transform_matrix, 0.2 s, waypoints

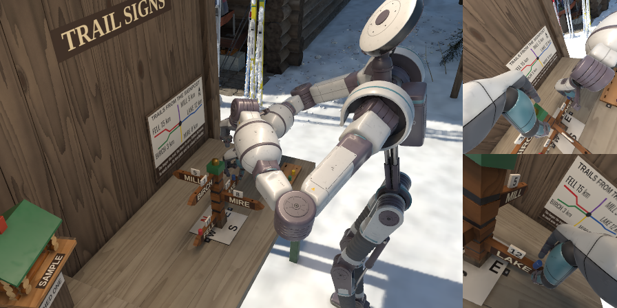R 599 135 168, 2 1 -100, 100 0 2, 22, tips 22 28 153, 23 86 155, 9 55 84. L 530 280 425, 0 0 -100, -87 49 0, 36, tips 21 -17 154, 22 -93 155, 9 -54 93. Base. Camera -112 1559 1347, 38 -74 -56, -90 -43 -3
right matrix: 0.003 1.000 0.017 0.599 1.000 -0.003 0.005 0.135 0.005 0.017 -1.000 0.168; gripper: 0.022; thumb: 0.022 0.028 0.153; index: 0.023 0.086 0.155; middle: 0.009 0.055 0.084
left matrix: -0.493 -0.870 0.002 0.530 -0.870 0.493 0.002 0.280 -0.003 -0.001 -1.000 0.425; gripper: 0.036; thumb: 0.021 -0.017 0.154; index: 0.022 -0.093 0.155; middle: 0.009 -0.054 0.093
base: 0.000 0.000 0.000

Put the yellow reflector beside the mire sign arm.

right matrix: 0.003 1.000 0.017 0.599 1.000 -0.003 0.005 0.135 0.005 0.017 -1.000 0.188; gripper: 0.023; thumb: 0.021 0.028 0.153; index: 0.023 0.088 0.155; middle: 0.009 0.055 0.092
left matrix: -0.493 -0.870 0.002 0.530 -0.870 0.493 0.002 0.280 -0.003 -0.001 -1.000 0.424; gripper: 0.027; thumb: 0.021 -0.026 0.154; index: 0.022 -0.088 0.155
